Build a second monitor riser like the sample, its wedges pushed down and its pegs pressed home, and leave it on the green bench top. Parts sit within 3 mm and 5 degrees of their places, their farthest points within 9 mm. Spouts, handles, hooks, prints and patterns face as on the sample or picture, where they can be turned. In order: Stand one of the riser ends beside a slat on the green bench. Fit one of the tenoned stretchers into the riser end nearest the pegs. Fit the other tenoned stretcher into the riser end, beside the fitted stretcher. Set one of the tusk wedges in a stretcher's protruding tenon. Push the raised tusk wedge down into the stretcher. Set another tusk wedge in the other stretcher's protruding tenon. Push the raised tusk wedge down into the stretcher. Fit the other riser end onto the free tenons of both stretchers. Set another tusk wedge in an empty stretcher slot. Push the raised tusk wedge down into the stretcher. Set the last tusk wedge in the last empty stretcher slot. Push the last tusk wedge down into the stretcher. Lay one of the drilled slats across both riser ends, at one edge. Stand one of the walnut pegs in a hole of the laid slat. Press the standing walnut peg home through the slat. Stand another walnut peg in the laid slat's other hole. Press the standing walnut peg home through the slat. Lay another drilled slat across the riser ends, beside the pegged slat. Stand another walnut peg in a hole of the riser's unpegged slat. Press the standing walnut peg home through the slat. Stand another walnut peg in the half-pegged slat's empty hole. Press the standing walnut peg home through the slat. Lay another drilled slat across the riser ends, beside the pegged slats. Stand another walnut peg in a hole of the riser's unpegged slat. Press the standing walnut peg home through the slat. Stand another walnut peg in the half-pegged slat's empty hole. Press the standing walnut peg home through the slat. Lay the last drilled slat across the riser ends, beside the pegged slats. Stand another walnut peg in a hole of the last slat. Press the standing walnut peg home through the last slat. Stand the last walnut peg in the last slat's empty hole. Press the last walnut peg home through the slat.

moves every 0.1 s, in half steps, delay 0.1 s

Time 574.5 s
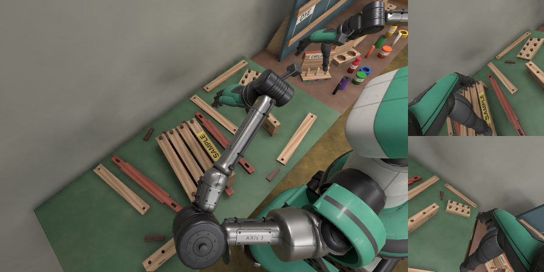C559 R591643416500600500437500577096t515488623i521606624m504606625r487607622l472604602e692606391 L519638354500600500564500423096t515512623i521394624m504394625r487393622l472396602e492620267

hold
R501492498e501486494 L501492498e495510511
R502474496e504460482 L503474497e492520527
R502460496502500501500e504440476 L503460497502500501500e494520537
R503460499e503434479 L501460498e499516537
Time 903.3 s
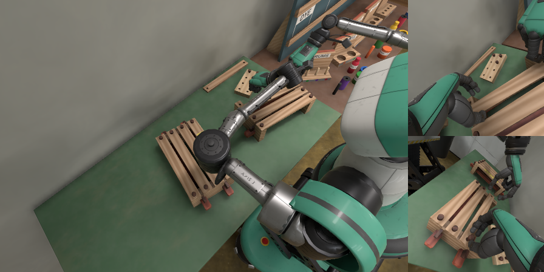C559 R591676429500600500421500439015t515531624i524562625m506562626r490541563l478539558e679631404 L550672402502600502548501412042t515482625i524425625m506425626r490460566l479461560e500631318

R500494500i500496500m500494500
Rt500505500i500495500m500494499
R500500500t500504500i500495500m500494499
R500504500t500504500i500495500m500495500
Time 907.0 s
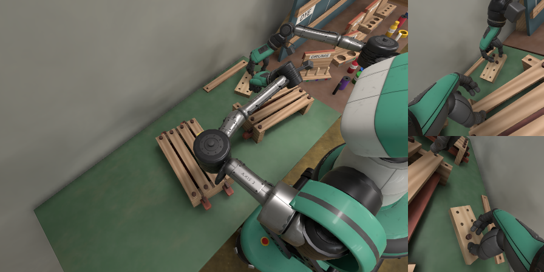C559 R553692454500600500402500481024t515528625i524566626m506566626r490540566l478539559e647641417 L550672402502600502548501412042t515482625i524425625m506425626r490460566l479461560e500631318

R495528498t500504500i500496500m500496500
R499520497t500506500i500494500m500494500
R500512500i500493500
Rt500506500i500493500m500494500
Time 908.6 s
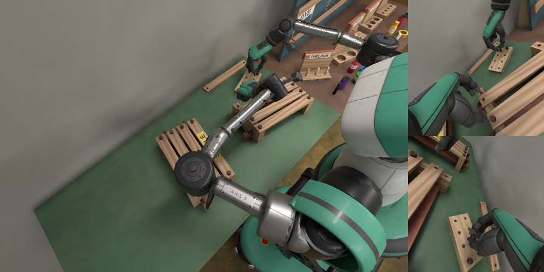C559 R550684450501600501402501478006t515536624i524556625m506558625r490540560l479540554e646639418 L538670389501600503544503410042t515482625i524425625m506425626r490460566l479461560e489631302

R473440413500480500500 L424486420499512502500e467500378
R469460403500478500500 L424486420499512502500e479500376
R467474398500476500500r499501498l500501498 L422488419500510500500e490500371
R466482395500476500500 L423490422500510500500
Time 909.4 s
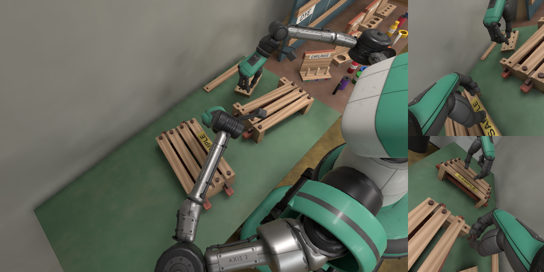C559 R536668407501600502416502446006t515536624i525556626m506558625r490542556l478542551e638635419 L506665357501600505530504405042t515482625i524425625m506425626r490460566l479461560e483631253

R481526439499486502500e476508500
R492542474
R499532493
hold
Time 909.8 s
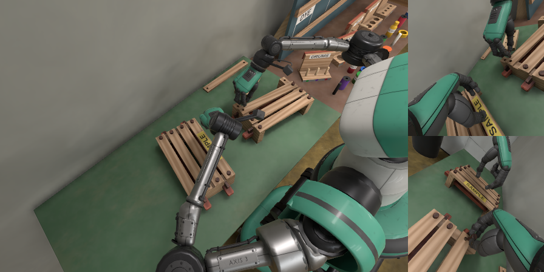C559 R532674395501600502420502440006t515536624i525556626m506558625r490543556l478542551e632636419 L505665357501600504530504405042t515482625i524425625m506425626r490460566l479461560e484631251

hold
hold
R497508501500498500500
R496516500499498502500
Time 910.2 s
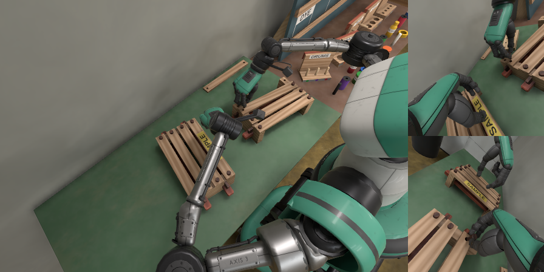C559 R532674395500600502420501440006t515536624i525556626m506558625r490543556l478542551e632637419 L505665357501600504530504405042t515482625i524425625m506425626r490460566l479461560e484631251

R496516498
R501510498
R501510498
R501510498
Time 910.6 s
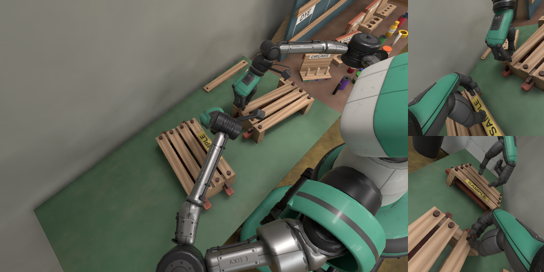C559 R532678395499600501421500439006t515536624i525556626m506558625r490543556l478542551e632639419 L505665357501600504530504405042t515482625i524425625m506425626r490460566l479461560e484631251

R504506495 L500500500
R509502491
R508500488
R508498488
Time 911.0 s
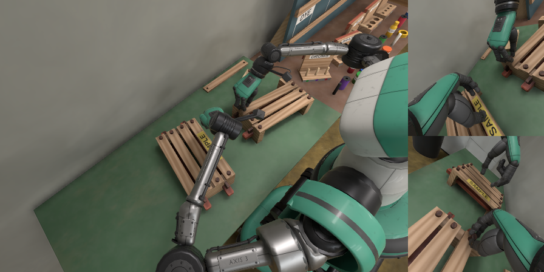C559 R532679394499600501421500439006t515536624i525556626m506558625r490543556l478542551e633639419 L505665357501600504530504405042t515482625i524425625m506425626r490460566l479461560e484631251

R506502492
R502504496
hold
hold
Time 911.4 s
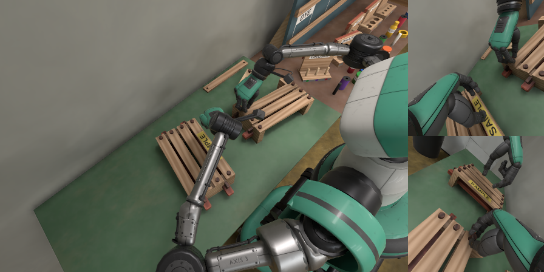C559 R533679393499600502421500439006t515536624i525556626m506558625r490543556l478542551e634639419 L505665357501600504530504405042t515482625i524425625m506425626r490460566l479461560e484631251

hold
Rt500505499i499497499m500497499
Rt500499500i500499500m500499500
Ri500501500m500501500
Rt500499500i500502500m500502500
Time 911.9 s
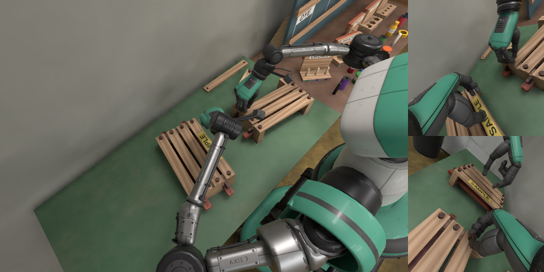C559 R533679393499600501421500439008t515534625i525557626m506558626r490543556l478542551e634640419 L505665357501600504530504405042t515482625i524425625m506425626r490460566l479461560e484631251

Rt500499500i500503500m500503500
Rt500498500i500503500m500503500
hold
Ri500503500r500498502l500499502
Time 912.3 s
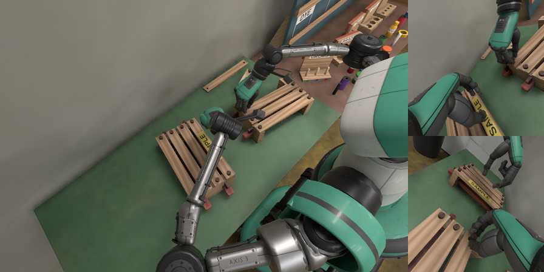C559 R533680393499600501421500439013t515533624i525560626m506561626r490543556l478542551e634640419 L505665357501600504530504405042t515482625i524425625m506425626r490460566l479461560e484631251

Ri499502500r500499504l500499503
Rr500497505l501497504
R500494500r500499506l501499505
R500486500498500499500
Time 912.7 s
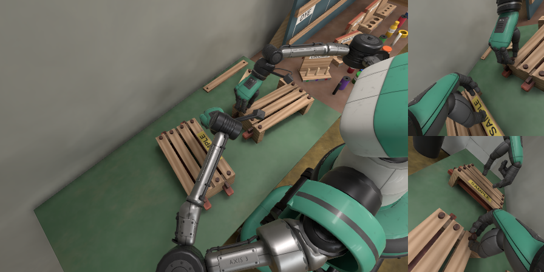C559 R533680393500600501421500439015t515532624i524562626m506562626r490541560l478539554e634640419 L505665357501600504530504405042t515482625i524425625m506425626r490460566l479461560e484631251

R500482500r500500504l500500503
R500482500
R498486499t500505500i500494500m500494500r500500502l500499502
R498490499
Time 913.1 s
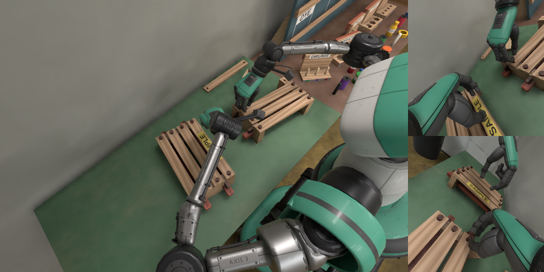C559 R533676393500600501421500439015t515532624i524562626m506562626r490540565l478539558e633639419 L505665357501600504530504405042t515482625i524425625m506425626r490460566l479461560e484631251

R500496500t500505500i500493500m500494500r500500501
Rt500505500i500493500m500494500
R502504501t500505500m500494500
R501506498t500505500i500496499
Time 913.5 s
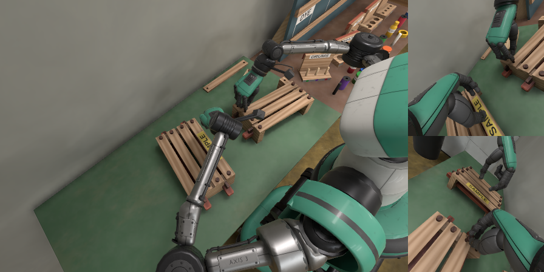C559 R533675393500600501421500439000t515538625i524554627m506554626r490540566l478539559e633638419 L505665357501600504530504405042t515482625i524425625m506425626r490460566l479461560e484631251

R501508498t500504498i499496498m500497498
R500510500t501514495i498492497m499493496r500500498l501501499
R500516500t502521491i497489496m499490495r500500497l501501497
R500522500t501512496i498493498m500495498l501501497
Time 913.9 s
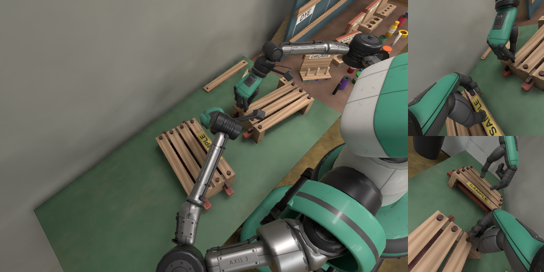C559 R533677392500600501421500439000t515542624i524550625m506549624r490540565l479539559e633639419 L505665357501600504530504405042t515482625i524425625m506425626r490460566l479461560e484631251

R503526499t501505498i499495498m500498499r500500497
R503526499r500500497l500500498
R500530500499500497500m500499500r500501498
R499526502t501508498i499499499m500499500r500501500l499500500
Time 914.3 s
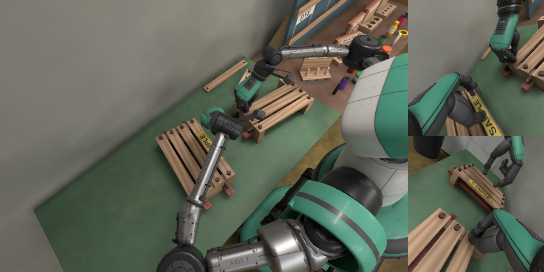C559 R533681392499600501421500439000t515541624i524547624m506548623r490540561l479540555e634641418 L505665356501600504530504405042t515482625i524425625m506425626r490460566l479461560e484631251

R501526503i499497499l500500501
Rt501510497m500499500e503500499
Rt501511496i498496498m500498499
Rt502512496i498495498m500497499
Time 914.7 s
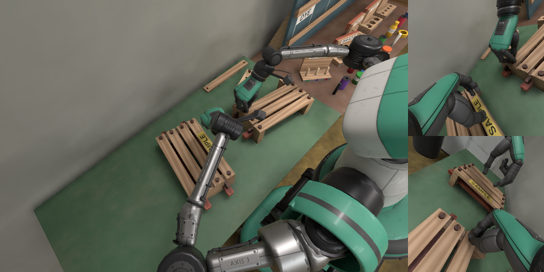C559 R533681392500600501421500439000t515542624i524547625m506548623r490541562l479540556e633640418 L506665356500600504530504405042t515482625i524425625m506425626r490460566l479461560e484631251

hold
R501514503t502514495i498494498m500496499l500500499
R501494503
R497476507498504499500t501510496i499497499m500499500
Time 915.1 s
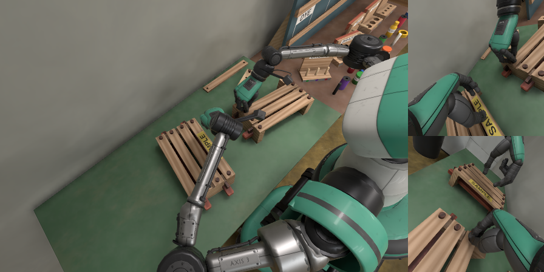C559 R533681392500600501421501439000t515542624i524548625m506549624r490541562l478540556e633640418 L505665356501600504530504405042t515482625i524425625m506425626r490460566l479461560e484631251

R489466515497514501500t500491501i502514503m501515503r500499502l501500502
R482470520496526500500t500469502i503533503m502532502r500500502l501499503
R478486525494532499500t500463501i502536501m501533501
R474498530494536499500t500470500i500530499m499522499r500500502l500500502
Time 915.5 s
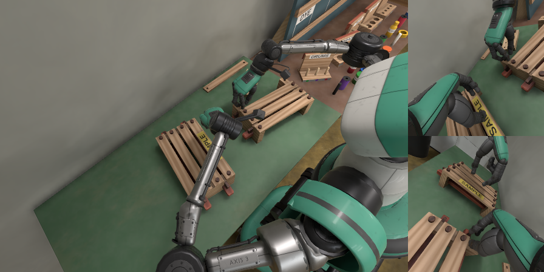C559 R530675396500600498413499451027t515526626i526566629m508570627r490541563l479539558e633638419 L505665357501600504530504405042t515482625i524425625m506425626r490460566l479461560e484631251

R473502532494538499500i498516497m498513499
R475500532494538499500t500495499i498507497r500500502l500500501
R475500531494536499500r500500501l500500501e493490501
R474500530494536499500
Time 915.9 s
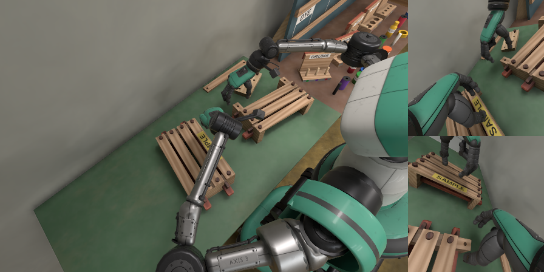C559 R525676403500600492403498477069t515505625i524588626m506588626r490541565l479539559e631638419 L505665357501600504530504405042t515482625i524425625m506425626r490460566l479461560e484631251

R474502530496536500500
R475504532496538500500
R475504532494538499500
R474504530494536499500
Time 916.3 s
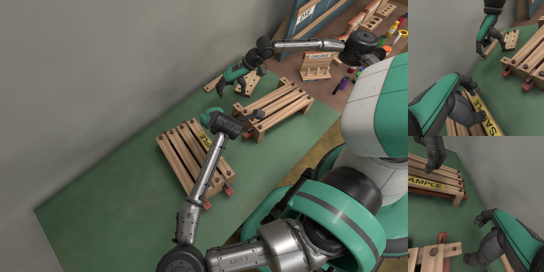C559 R519676409498599488400498505069t515505624i524589625m506589626r490541566l479539560e629636419 L505665357501600504530504405042t515482625i524425625m506425626r490460566l479461560e484631251

R474508530494536499500
R475510531496538498500
R475512531496538498500
R475512531494536499500e476494496
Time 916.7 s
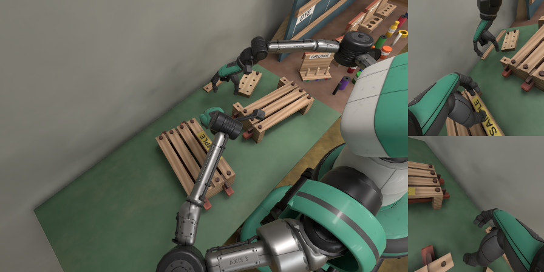C559 R513678416495599485405500532069t515505624i524589625m506589626r490541566l479539560e624636418 L505665357501600504530504405042t515482625i524425625m506425626r490460566l479461560e484631251

R475514531494536499500
R475514531496538500500
R475518531496538500500
R474518530494536499500
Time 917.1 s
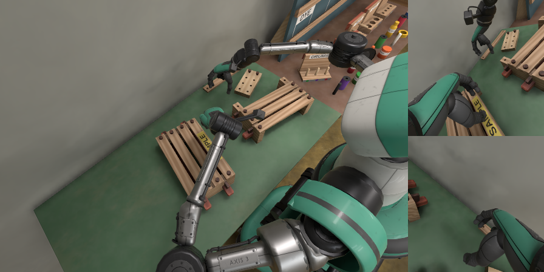C559 R507681423491598482418503557069t515505624i524589625m506589626r490541566l479539560e619636417 L505665357501600504530504405042t515482625i524425625m506425626r490460566l479461560e484631251

R474518530495536498500
R475518531496538498500
R475518531496538500500
R475524531494538499500
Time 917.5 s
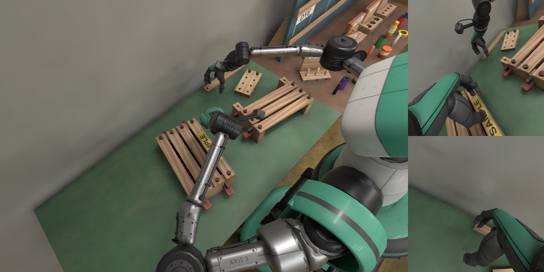C559 R502685429486597481437507578069t515505624i524589625m506589626r490541566l479539560e611637415 L505665357501600504530504405042t515482625i524425625m506425626r490460566l479461560e484631251

R475530531495536498500e454502481
R479540523496530498500
R485546513500520500500
R495540506500510500500
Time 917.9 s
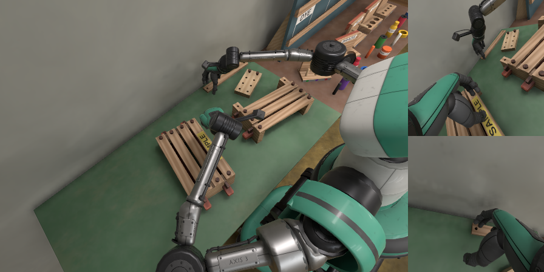C559 R496693435483597480458511590069t515505624i524589625m506589626r490541566l479539560e602639411 L505665357501600504530504405042t515482625i524425625m506425626r490460566l479461560e484631251

hold
R500504500
hold
hold
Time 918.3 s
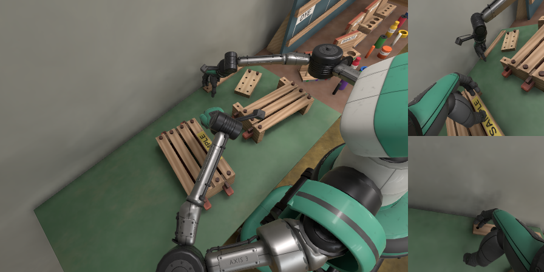C559 R496697436482596481461511591069t515505624i524589625m506589626r490541566l479539560e600641410 L505665357501600504530504405042t515482625i524425625m506425626r490460566l479461560e484631251

hold
R502512501
R502526501
R500526500
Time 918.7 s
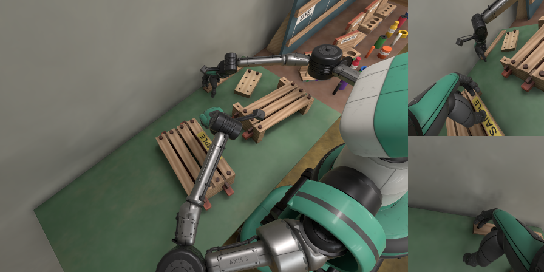C559 R496699436482597481461511591069t515505624i524589625m506589626r490541566l479539560e600642409 L505665357501600504530504405042t515482625i524425625m506425626r490460566l479461560e484631251

R501518498
R503510484
R508508468m500501500
R508508462
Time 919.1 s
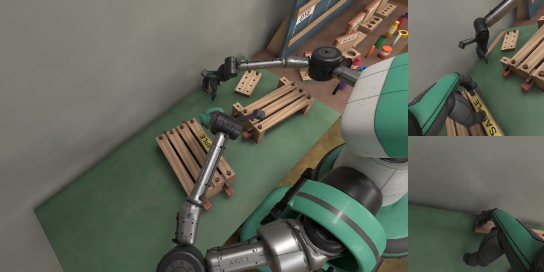C559 R496701435481597482461510591070t515505624i524589625m506590625r490541566l479539560e600643409 L505665357501600504530504405042t515482625i524425625m506425626r490460566l479461560e484631251

R509506460
R509506460e507496503
R509506460m500498501e505494502
R509506460
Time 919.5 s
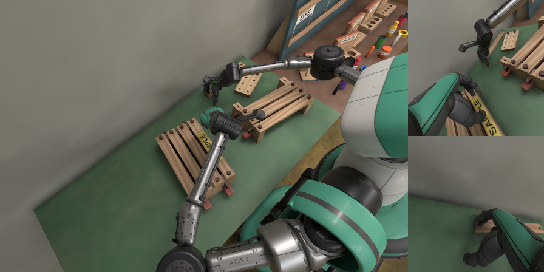C559 R498701426481597482461509592071t515504624i524589625m507591625r490541566l479539560e602643410 L505665357501600504530504405042t515482625i524425625m506425626r490460566l479461560e484631251

R509506460
R508506462m499498501
R509506465
R506506476m499497501
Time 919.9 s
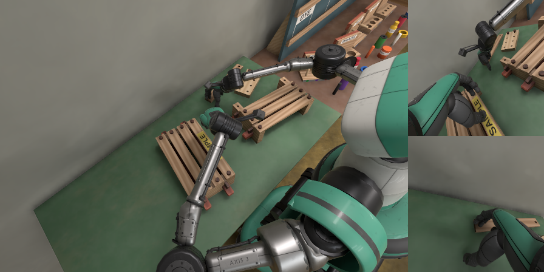C559 R499701419481597482461509591070t515504624i524589625m507590625r490541566l479539560e604643411 L505665357501600504530504405042t515482625i524425625m506425626r490460566l479461560e484631251

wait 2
R502506496
R502504496t500503500i500496500m499496500
R503486499495498496500t500509500i500494500m500491500
R506470505496496494500t500511500i500494500m500489500
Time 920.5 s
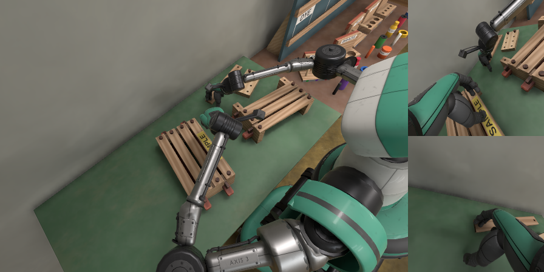C559 R500701417481597482461509591069t515505624i524588625m506590625r490541566l479539560e604643411 L505665357501600504530504405042t515482625i524425625m506425626r490460566l479461560e484631251

R514470533502486495500t500505500i500494500m500495500
R523486556510474493500t500503500i500495500m500496500
R528494570511470494500t500503500i500497500m500497499e530486516
R529498572513470495500t501515498i499493500m500492498r500500498l500500498
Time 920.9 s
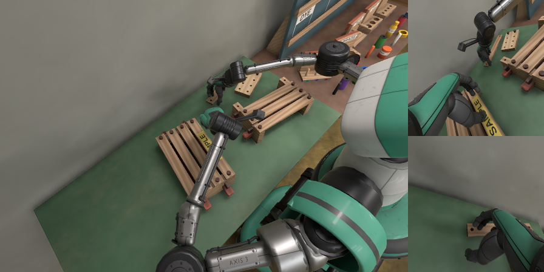C559 R503697423488598482452510587052t515513624i524580625m506580626r490541566l479539560e607641413 L505665356501600504530504405042t515482625i524425625m506425626r490460566l479461560e484631251

R529498572514468493500t500501500i500499500m500499500r499500500l501500500
R530498570514468493500l500500501
R528498570514470493500l500500501
R528500570514470493500r500500501
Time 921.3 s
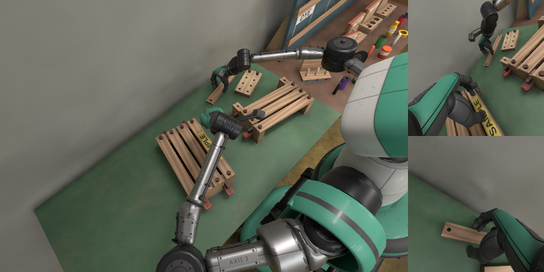C559 R510696439496599490433505574044t515518624i524577625m506577625r490541565l479539559e613639415 L505665357501600504530504405042t515482625i524425625m506425626r490460566l479461560e484631251

R524500563511472494500m500501500
R521500551511478496500
R512500527507488499500
R505500509
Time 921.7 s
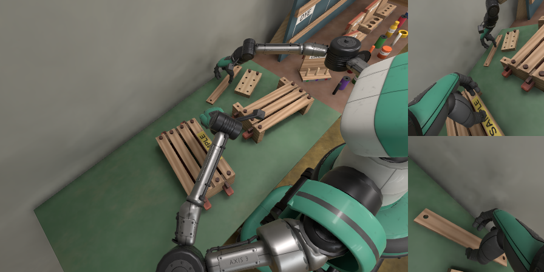C559 R515696453502600499419502559048t515516624i524578625m506578625r490541566l478539560e616639416 L505665357501600504530504405042t515482625i524425625m506425626r490460566l479461560e484631251

hold
hold
hold
hold
R501516498500496500500
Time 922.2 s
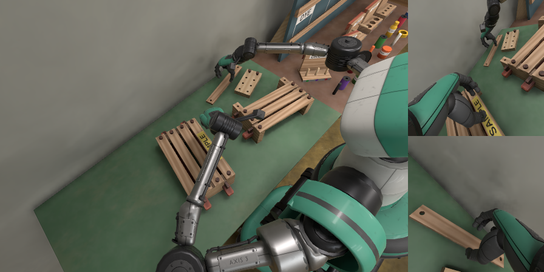C559 R516696454502600500419501558048t515515624i524578625m506578625r490541566l478539560e617639416 L505665357501600504530504405042t515482625i524425625m506425626r490460566l479461560e484631251

R501532498499494502500e501508498
R501538498501496503500
R500532500t500503500i500497500m500497500
R501524498500498500500t500505500i500495500m500495500
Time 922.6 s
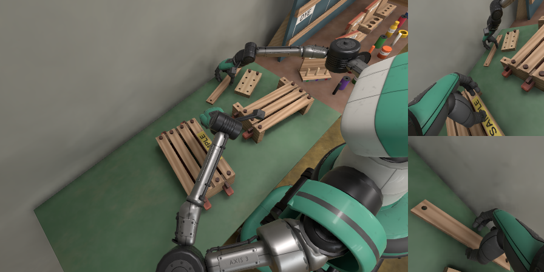C559 R516703454501600500417500556048t515516624i524578625m506578625r490541566l478539560e617641416 L505665357501600504530504405042t515482625i524425625m506425626r490460566l479461560e484631251

R501512498t500505500m500495500
R500504500t500505500i500495500m500495500
Rt500504500i500495500m500495500
Rt500504500m500495500
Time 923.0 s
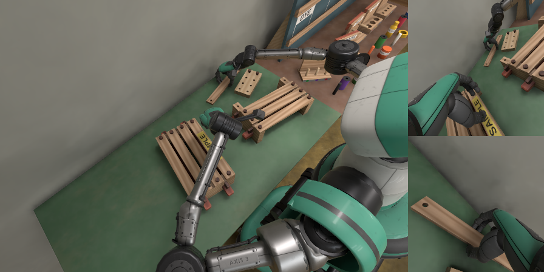C559 R516705454500600500416500555037t515520624i524573625m506573625r490541566l478539560e616643416 L505665357501600504530504405042t515482625i524425625m506425626r490460566l479461560e484631251

Rt500500499i500495500m500495500
Rt500505499i500499500m500498499r500500499
Rt501511498i499497499m500496498r500500497l501500497
Rt501517497i499495499m500495498
R501502498i499495499r500500497
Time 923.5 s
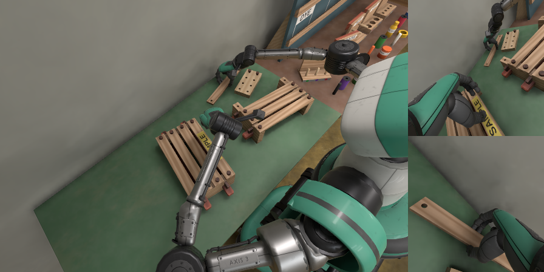C559 R516705454500600500416500555034t515521624i524570625m506570625r490541564l479539558e616643416 L505665357501600504530504405042t515482625i524425625m506425626r490460566l479461560e484631251

Ri499493499m500493498r500500497l501500497
R500502500501500503500
Rr500500497
R503496499502500501500m499493498r500501497l500500498
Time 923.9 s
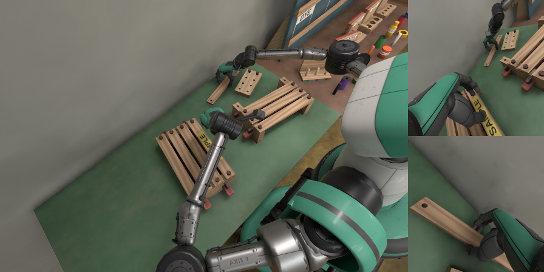C559 R516705454499600501416499555033t515522624i524570625m507570625r490540561l479539555e617643416 L505665357501600504530504405042t515482625i524425625m506425626r490460566l479461560e484631251

R503490499502500501500
R500476500501502503500r500501497l500501498
R502464496
R507456494500502500500
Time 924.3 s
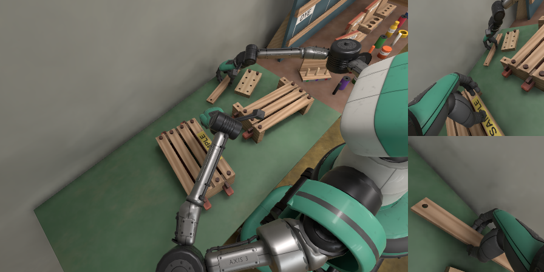C559 R516703454499600501417498555033t515522624i524570626m506570625r490541558l479539553e618642416 L505665357501600504530504405042t515482625i524425625m506425626r490460566l479461560e484631251

R513450490500504500500r500501499l500501499
R525448478500508500500
R539446467500512500500e548470510
R551452459498516499500r499501499l500501499e551470509
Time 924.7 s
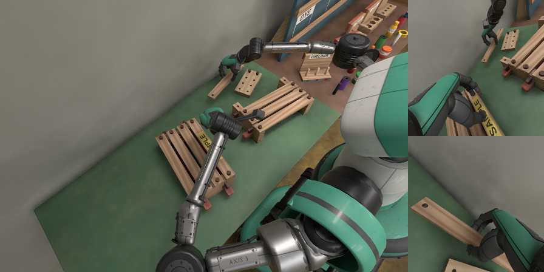C559 R520692450498600502419498559033t515522624i523570626m506570625r490542557l478541552e623638418 L505665357501600504530504405042t515482625i524425625m506425626r490460566l479461560e484631251

R555456455497518497500
R557464451497518497500
R557466451498520499500
R560470450498520499500
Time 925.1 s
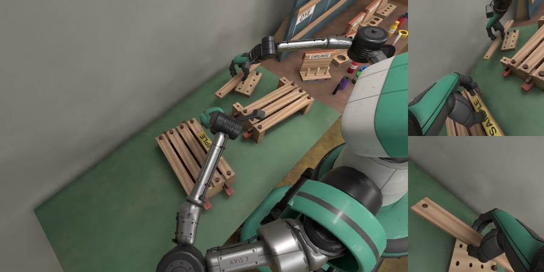C559 R532683440499600501428499570033t515522624i523570626m506570625r490543556l478542551e635633419 L505665357501600504530504405042t515482625i524425625m506425626r490460566l479461560e484631251

R562472449499520497500
R560472448497520497500e541484496
R557476451497518497500e533484495
R548488460497516497500e528492495
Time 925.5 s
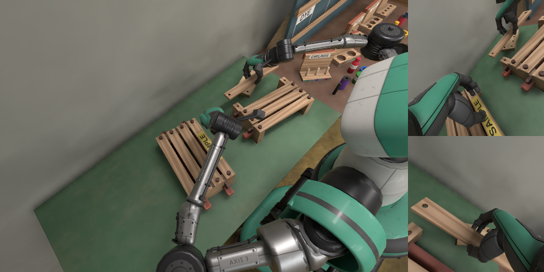C559 R543678430500600501438499579033t515522624i523570626m506570625r490543556l478542551e645631418 L505665357501600504530504405042t515482625i524425625m506425626r490460566l479461560e484631251

R538500469499512497500
R525510478499508497500
R515512487498506499500
R507508494
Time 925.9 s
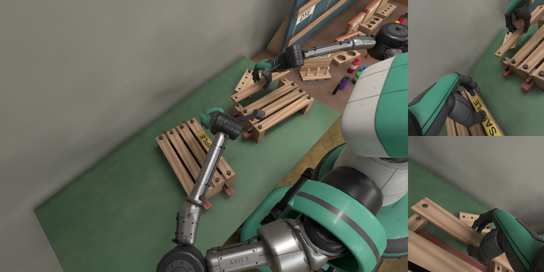C559 R552678423501600500446501584033t515522624i523570626m506570625r490543556l478542551e650630417 L505665357501600504530504405042t515482625i524425625m506425626r490460566l479461560e484631251

R503502497
hold
hold
R500508500499498502500
